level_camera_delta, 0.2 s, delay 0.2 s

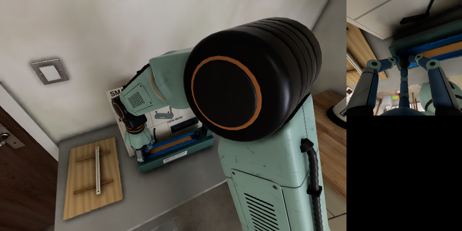R -123 546 339, 0 100 0, 91 0 -40, 23, tips 0 -19 147, 18 9 147, -17 10 146. Base. Camera 635, 0 71 71, 100 0 0

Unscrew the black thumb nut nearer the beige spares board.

R500500499500466500483t500506498i490496496m507496498 B500500500
